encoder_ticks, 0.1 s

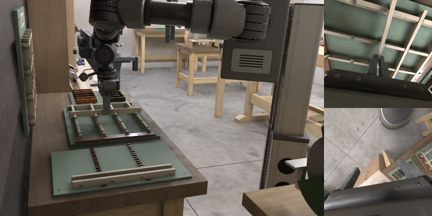R joints -25 136 26 128 -58 27 157, 400 -382 264, 0 0 -100, 0 100 0, 110. L joints 94 12 -111 90 -70 4 18, 534 109 45, 0 0 -100, 51 -86 0, 7. Torso joints 796. Camera 101 1230 437, 19 -93 -30, -98 -21 4
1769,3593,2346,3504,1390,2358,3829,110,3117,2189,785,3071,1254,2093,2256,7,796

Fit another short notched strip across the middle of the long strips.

1769,3593,2346,3504,1390,2358,3829,110,3115,2190,784,3072,1256,2090,2257,0,796
